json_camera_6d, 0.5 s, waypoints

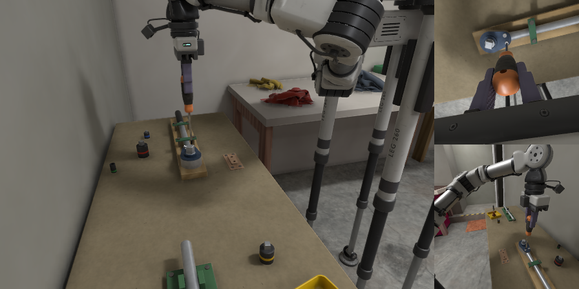R -77 -149 701, 1 90 43, -20 -42 88, 29. Camera 392, -4 -90 -44
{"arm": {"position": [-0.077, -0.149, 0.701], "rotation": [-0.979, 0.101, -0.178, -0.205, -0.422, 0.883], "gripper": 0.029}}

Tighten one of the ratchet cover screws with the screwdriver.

{"arm": {"position": [-0.076, -0.149, 0.701], "rotation": [-0.219, 0.418, -0.882, -0.975, -0.067, 0.210], "gripper": 0.020}}
